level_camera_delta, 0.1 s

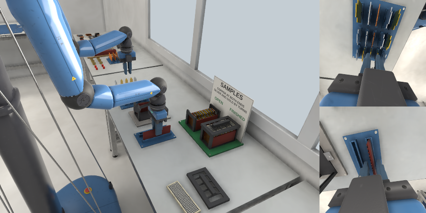R -1 625 769, 0 100 0, 43 0 -90, 24. L -182 531 1200, 0 100 0, -91 0 -42, 16. Base. Camera 1478, 1 54 84, 100 -2 0

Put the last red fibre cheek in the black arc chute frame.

R500500500500500500476 L500500500 B500500500
